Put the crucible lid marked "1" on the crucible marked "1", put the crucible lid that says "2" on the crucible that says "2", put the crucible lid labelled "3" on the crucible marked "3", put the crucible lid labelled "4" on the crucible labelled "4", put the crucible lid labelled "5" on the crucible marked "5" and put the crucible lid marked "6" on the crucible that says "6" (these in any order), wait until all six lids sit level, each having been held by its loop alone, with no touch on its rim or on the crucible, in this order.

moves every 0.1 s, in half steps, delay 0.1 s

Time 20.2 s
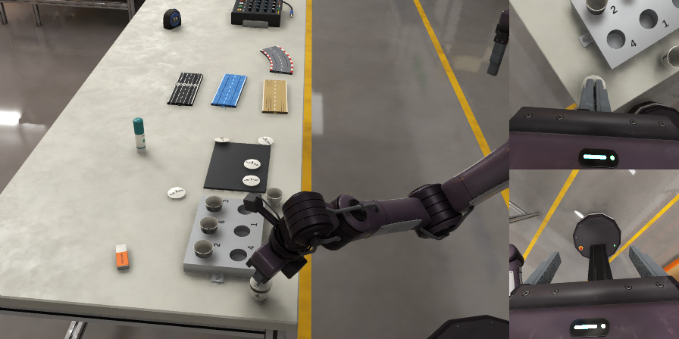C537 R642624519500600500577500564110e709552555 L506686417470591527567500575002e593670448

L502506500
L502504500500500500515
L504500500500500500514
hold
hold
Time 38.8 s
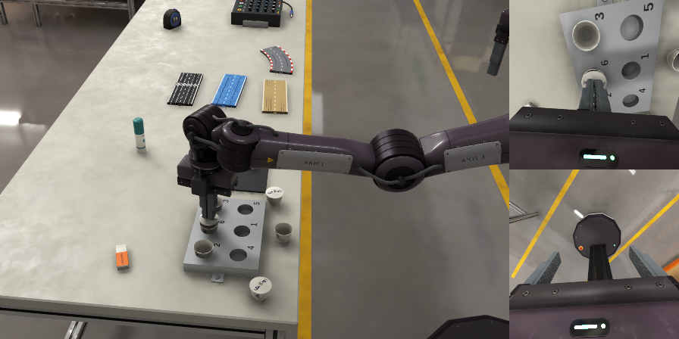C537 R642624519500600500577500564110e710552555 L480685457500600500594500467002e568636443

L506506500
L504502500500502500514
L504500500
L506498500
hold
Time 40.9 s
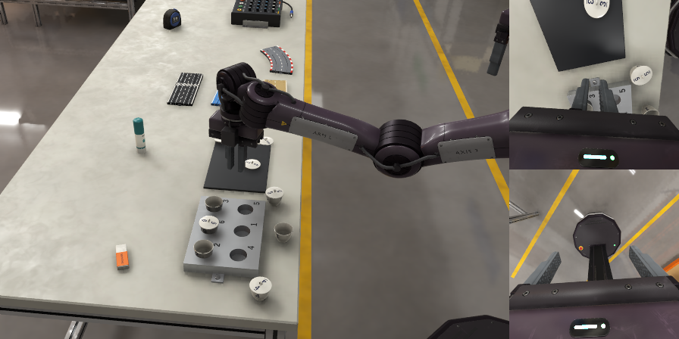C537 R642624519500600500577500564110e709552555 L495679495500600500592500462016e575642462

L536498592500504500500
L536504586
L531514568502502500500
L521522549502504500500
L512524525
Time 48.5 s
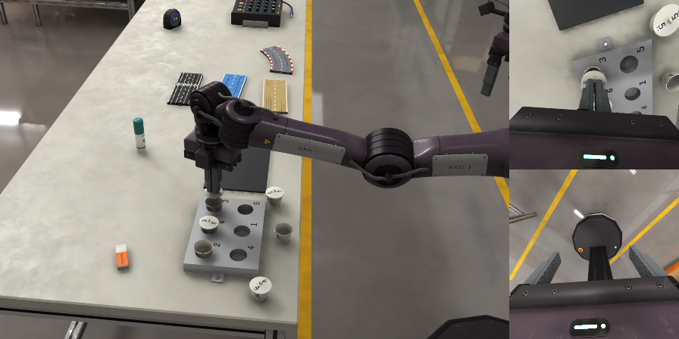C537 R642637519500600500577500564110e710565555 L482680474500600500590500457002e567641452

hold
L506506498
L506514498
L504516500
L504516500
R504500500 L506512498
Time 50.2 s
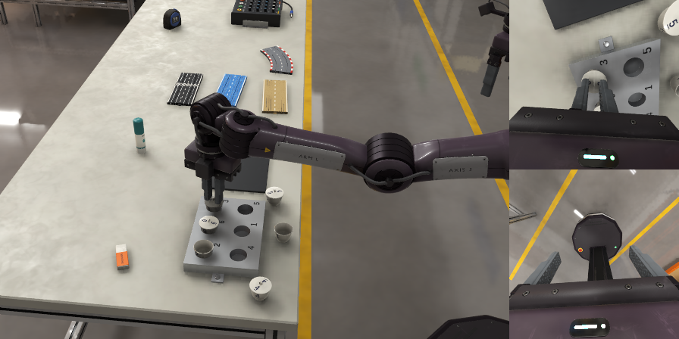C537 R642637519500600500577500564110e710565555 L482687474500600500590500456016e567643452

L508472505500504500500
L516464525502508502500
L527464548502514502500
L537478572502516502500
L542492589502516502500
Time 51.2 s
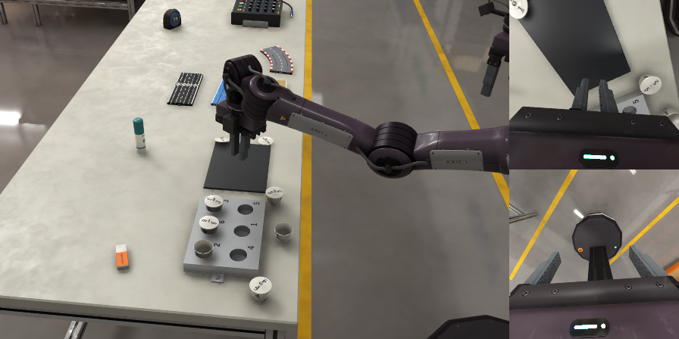C537 R642637519500600500577500564110e709565555 L496679508497600503578504437016e574647468

L545496595502516502500
L545496595502516502500
L545498593502516502500
L542500591504514504500
L540504585504514504500
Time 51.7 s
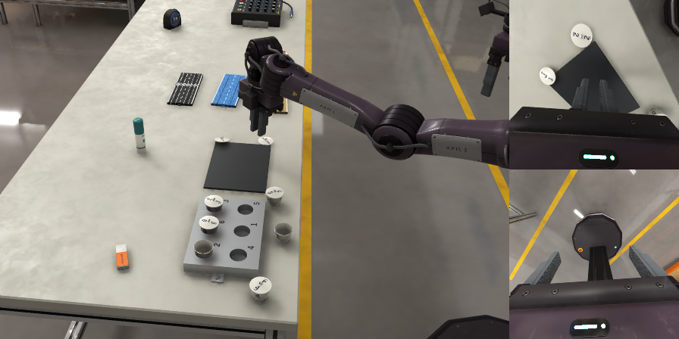C537 R642637519500600500577500564110e709565555 L508679537496600506566507425016e579642480

L533518568502516502500
L523530546502514502500
L514530523502512504500
L508522505502510504500
L506510498
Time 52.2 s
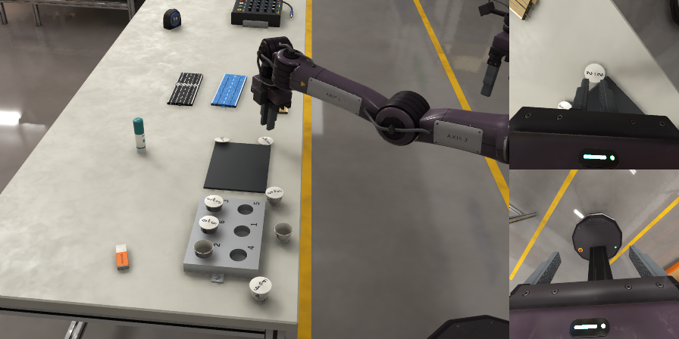C537 R642637519500600500577500564110e709565555 L513686549494600508556509418016e581639484

hold
hold
L506498498
hold
L506506498
L504516498
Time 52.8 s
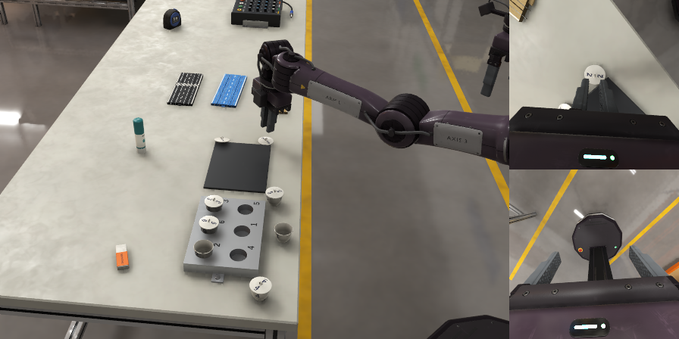C537 R642637519500600500577500564110e709565555 L513688549494600508556510417016e581640484

L504524500
L504526500
L504522500
L504518500
L504510500
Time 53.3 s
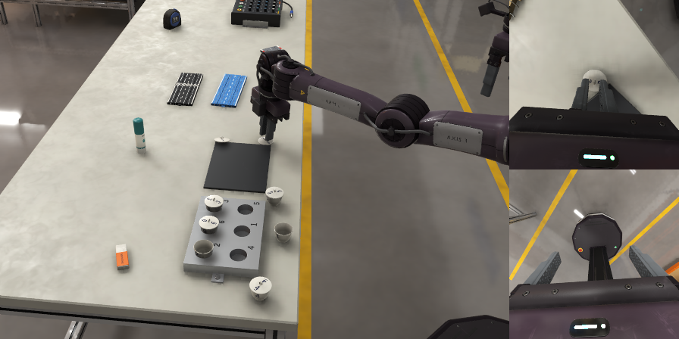C537 R642637519500600500577500564110e709565555 L513694550495600508556510417016e581639484

L506504498
hold
L508498495500500500484
hold
L506498498
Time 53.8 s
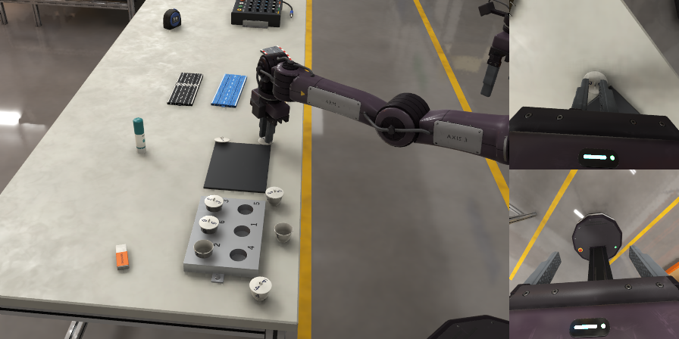C537 R642637519500600500577500564110e709565555 L512696550495600508556510417016e580639484

hold
hold
hold
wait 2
L508498493
hold
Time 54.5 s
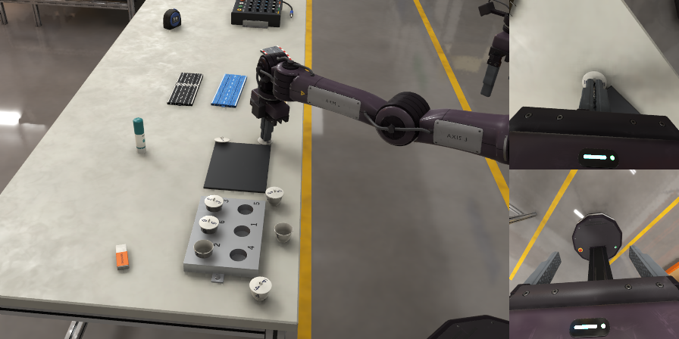C537 R642637519500600500577500564110e709565555 L512696550495600508556510417002e580638484

hold
hold
L506486498
L506468496500502500500
L503446486
L500432470500502500500
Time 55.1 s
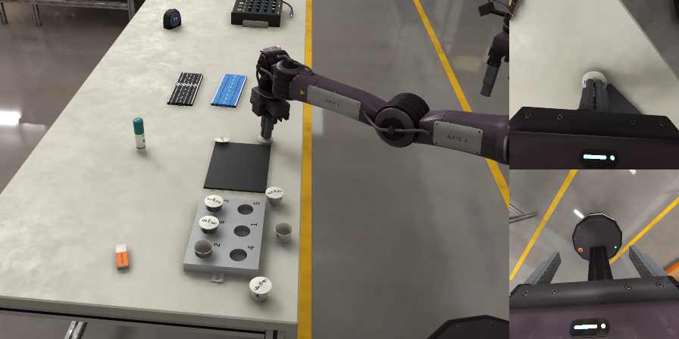C537 R642637519500600500577500564110e709565555 L512691549495600508555510417002e580639483

L492432446500504498500
L485442423500504498500
L479462405500504498500e492528476
L475480397500504498500
L475492396498504500500
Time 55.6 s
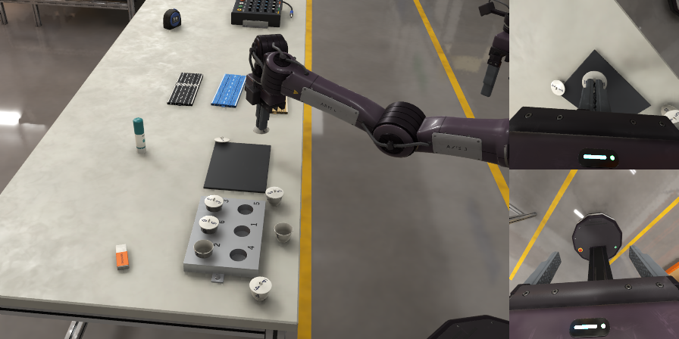C537 R642637519500600500577500564110e709565555 L508677533495600509553510416002e579644479

L475496396498504500500
L475498397500504500500
L475498397500504500500e496532466
L473498398500504502500e499542460
L471496398501504508500e495532458
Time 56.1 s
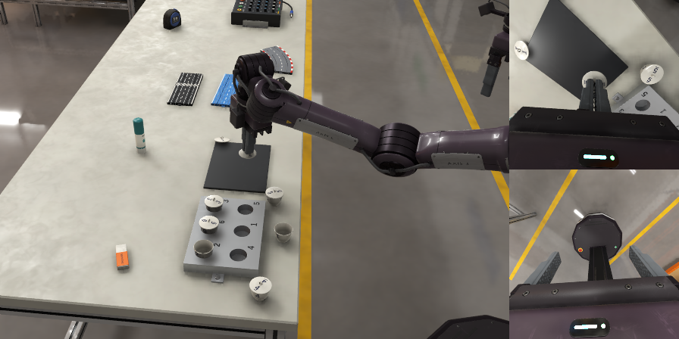C537 R642637519500600500577500564110e709565555 L499677501496600509550510414002e577654469

L471496398e489516457
L473498398500504504500
L473498398498504502500
L473498398498504498500
L475496397498502494500
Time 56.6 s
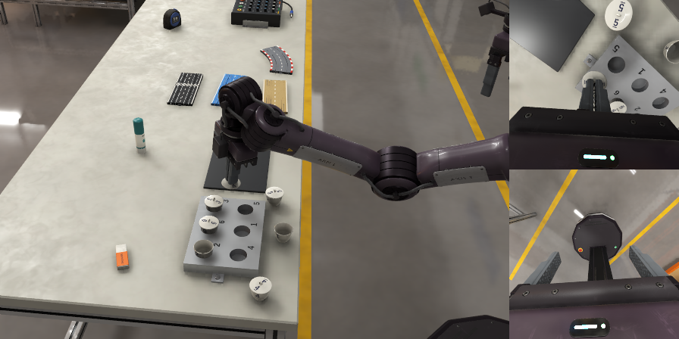C537 R642637519500600500577500564110e709565555 L491677476492599509546512412002e575656460

L475496397498502494500
L475498399498504496500
L475498403
L480502417500502500500
L485506435500504502500
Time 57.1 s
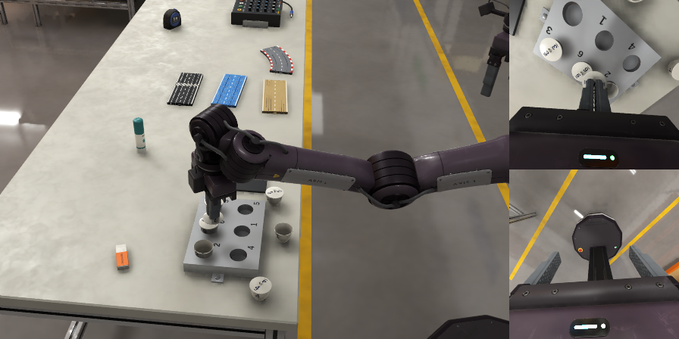C537 R642637519500600500577500564110e710565555 L482677445497600508544509411002e567646440

L493512462
L499516488
L502512500
L504502500
hold
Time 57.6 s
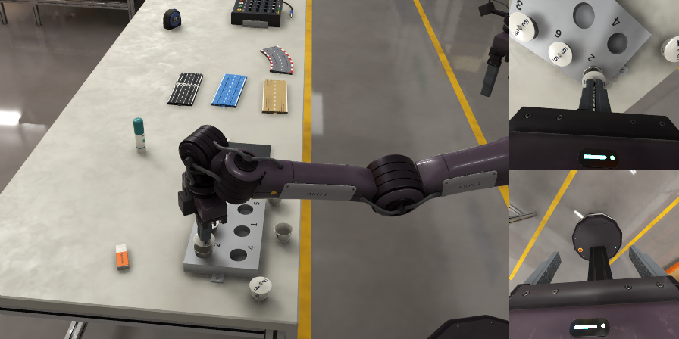C537 R642637519500600500577500564110e710565555 L479681438497600508542509410002e566645436

hold
hold
hold
L504498504
L504498506
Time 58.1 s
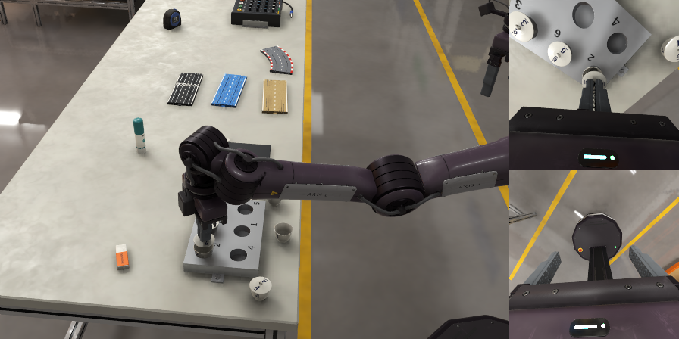C537 R642637519500600500577500564110e710565555 L479681438497600508543509410002e566645436

hold
hold
L504496500
hold
L504500500
L504506502500502500500
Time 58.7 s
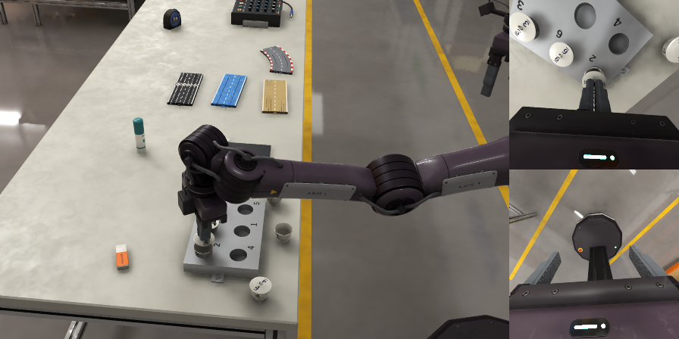C537 R642637519500600500577500564110e710565555 L479681439497600508543509410002e566645436

L504512502
L502514502
L504514502
L506510502
L504506502
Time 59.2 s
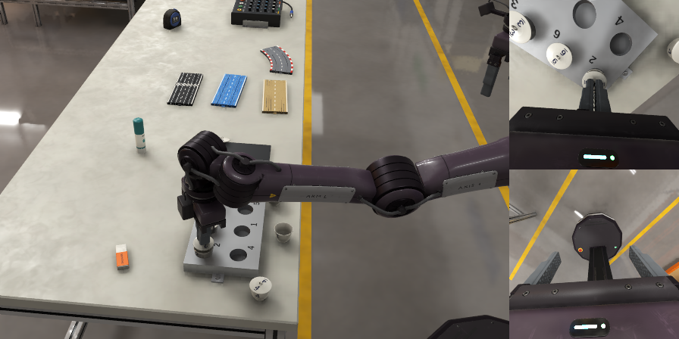C537 R642637519500600500577500564110e710565555 L479685439497600508542509410002e567646436

L504504500
L506502500500500500514
L506500500
hold
hold
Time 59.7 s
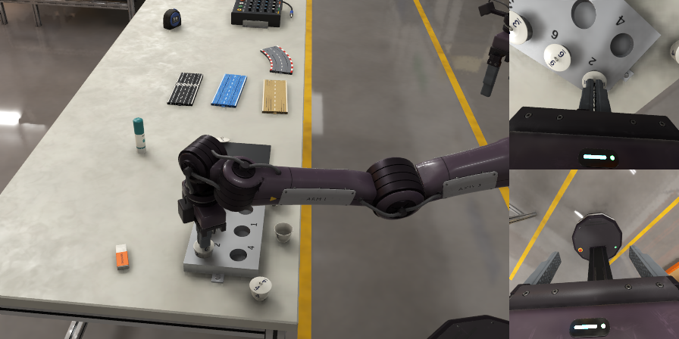C537 R642637519500600500577500564110e710565555 L479686439497600508542509410002e567646436

hold
hold
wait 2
L504484500498500502500
L504472506498502504500
L506464528497506508500
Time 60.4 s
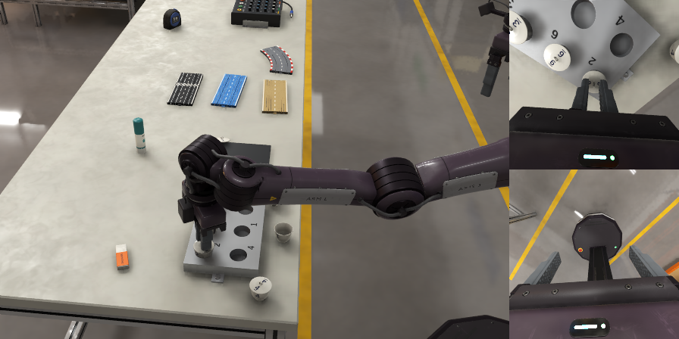C537 R642637519500600500577500564110e710565555 L479685439497600508542508410016e567646436

L510464551495508510540
L511478577493510511540
L512492593493510511540
L513498599493510511540
L513496599495510512540
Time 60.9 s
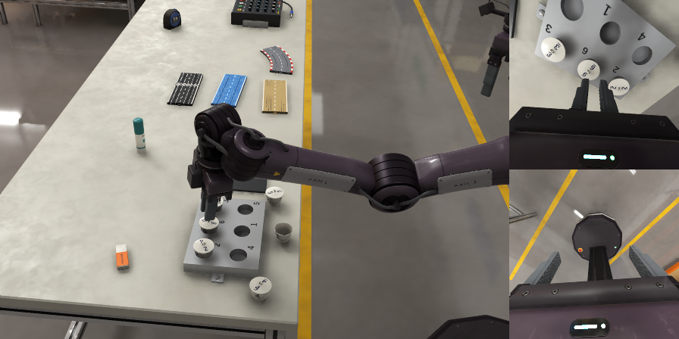C537 R642637519500600500577500564110e710565555 L481679458487599502533506406030e570652449

L513496601495510512540
L515496601495510512540
L513496601497510512540
L513498601497510512530
L513498601495510512500
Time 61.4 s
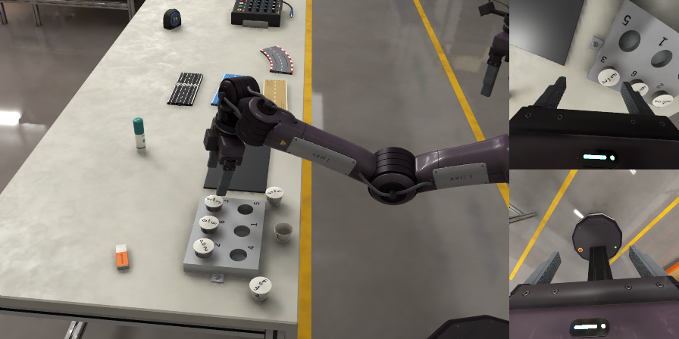C537 R642637519500600500577500564110e709565555 L483679484477597499524505403095e572654457

L513496601497510512500
L513496599497510512500
L513496601497512512500
L513496601497512512500
L513496599497510512500
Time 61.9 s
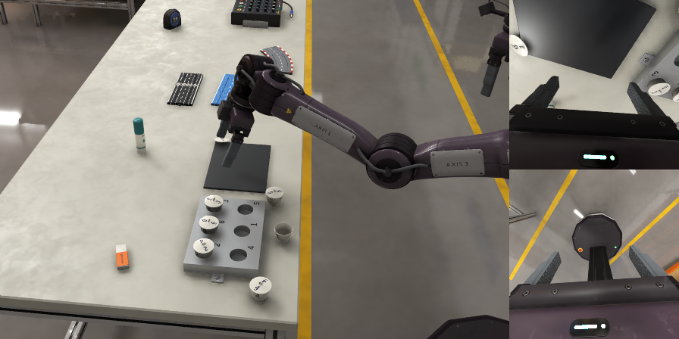C537 R642637519500600500577500564110e709565555 L486679513466594498514502401110e573650465

L512500589499510512500e509470541
L511506573499510512500
L507516548499512512500
L504520524499512512500
L503516508499508510500
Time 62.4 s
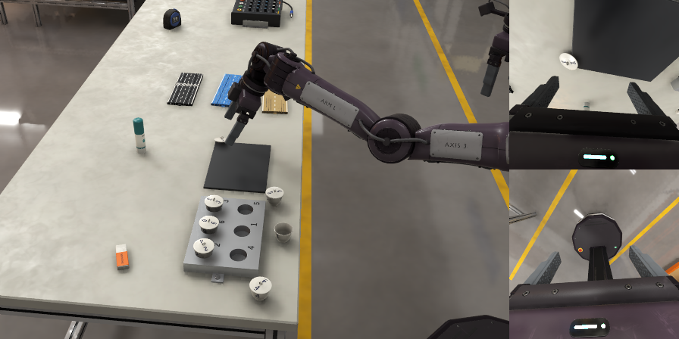C537 R642637519500600500577500564110e709565555 L488681535455589499504501400110e575644473

L502506502501506508500
L504500498500504504500
L506498498
hold
hold
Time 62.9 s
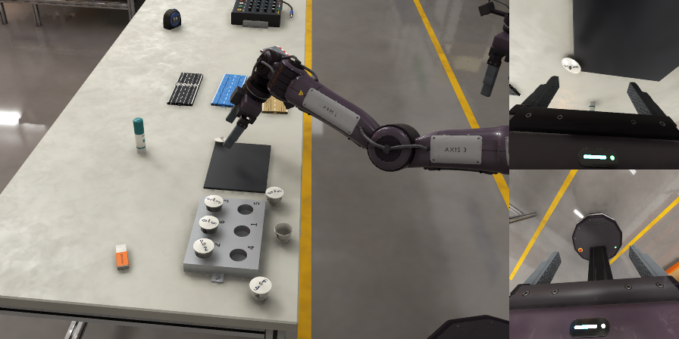C537 R642637519500600500577500564110e709565555 L487683536450587501498500400110e576648472

hold
hold
hold
L502496496
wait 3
L500508498
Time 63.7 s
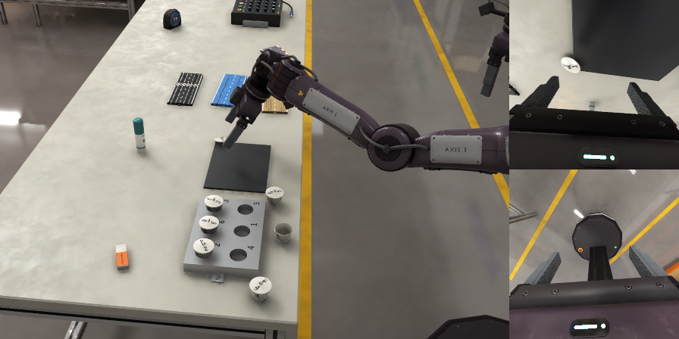C537 R642637519500600500577500564110e709565555 L487683536450587501499500400110e575648471

L492520499
L486528501
L486530501
L490528499
L492520499
